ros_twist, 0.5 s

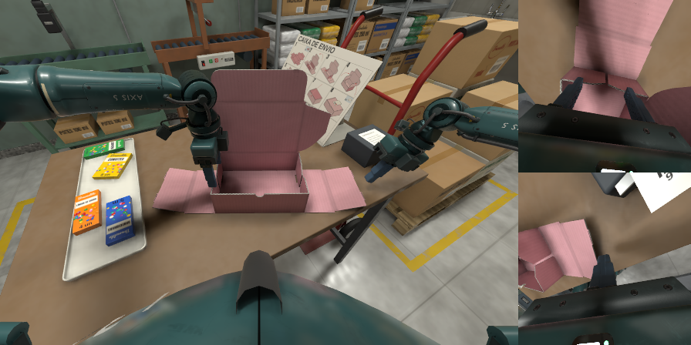R 481 -312 48, 1 38 -93, 2 -93 -38, 0. L 470 116 86, -1 0 -100, 100 1 -1, 75. Base. Head 0 46. Camera 107 0 450, 70 0 -71, 0 -100 0

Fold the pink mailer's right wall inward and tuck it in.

right_twist: {linear: {x: -0.002, y: 0.042, z: -0.057}, angular: {x: 0.10, y: 0.01, z: 0.00}}
right_gripper: {position: 0.000}
left_twist: {linear: {x: 0.000, y: 0.000, z: 0.000}, angular: {x: 0.00, y: 0.00, z: 0.00}}
left_gripper: {position: 0.075}
cmd_vel: {linear: {x: 0.000, y: 0.000}, angular: {z: 0.000}}
head: {pan: 0.00, tilt: 0.00}
